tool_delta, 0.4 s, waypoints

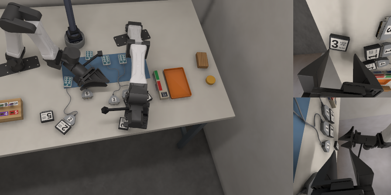R -23 1095 602, 79 19 -59, 21 -98 -4, 40. L 87 1141 448, 17 99 -2, 12 0 99, 72. Camera 1984, 13 89 44, 99 -15 0

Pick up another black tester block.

R500500500500500500500 L502499500500500499500
